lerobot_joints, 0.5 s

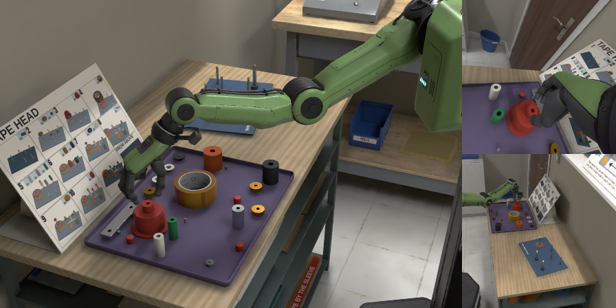R joints 59 -11 43 -66 -9, 745 -20 97, 0 0 -100, 96 29 0, 37, tips 15 21 125, 24 73 126, 6 72 125, -10 40 66. Torso joints 687. Base. Camera 671 1121 918, -9 -84 -54, -99 12 -2
{"j1.pos": 58.5, "j2.pos": -10.7, "j3.pos": 43.2, "j4.pos": -65.7, "j5.pos": -9.3, "grip.pos": 38, "thumb_x.pos": 15.2, "thumb_y.pos": 20.9, "thumb_z.pos": 124.6, "index_x.pos": 23.9, "index_y.pos": 72.9, "index_z.pos": 125.6, "middle_x.pos": 5.8, "middle_y.pos": 72.4, "middle_z.pos": 125.5, "ring_x.pos": -10.0, "ring_y.pos": 40.4, "ring_z.pos": 66.5, "t1.pos": 687.5, "forward.pos": 0.0, "left.pos": 0.0, "turn_left.pos": 0.0}

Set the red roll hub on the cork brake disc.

{"j1.pos": 57.9, "j2.pos": -10.6, "j3.pos": 39.4, "j4.pos": -61.3, "j5.pos": -9.5, "grip.pos": 38, "thumb_x.pos": 15.3, "thumb_y.pos": 20.7, "thumb_z.pos": 124.6, "index_x.pos": 23.9, "index_y.pos": 72.6, "index_z.pos": 125.6, "middle_x.pos": 5.8, "middle_y.pos": 72.0, "middle_z.pos": 125.0, "ring_x.pos": -10.1, "ring_y.pos": 40.4, "ring_z.pos": 65.8, "t1.pos": 687.5, "forward.pos": 0.0, "left.pos": 0.0, "turn_left.pos": 0.0}
